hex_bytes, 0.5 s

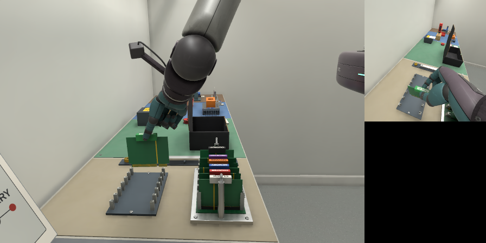R -87 191 582, -50 87 3, 9 1 100, 0, tips 15 37 124, 16 59 125, 6 44 64, -10 41 57, -21 40 52. Base. Camera 385, -1 27 96, 100 3 0

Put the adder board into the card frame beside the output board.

420B515B57FC80881BFFF80080080080080080080180E7F77FF8137FB7FC80B7F3800800800
